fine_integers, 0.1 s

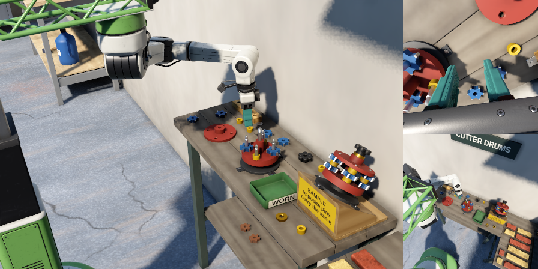R 753 23 106, 3 -2 -100, 42 91 -1, 40. Base. Camera -22 -1310 990, 34 78 -52, 90 -44 -7
75349,2331,10585,6670,30384,-231,4027,0,0,0

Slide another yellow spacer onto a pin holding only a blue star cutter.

77735,5810,8049,6168,30633,-13,4027,8,3,0
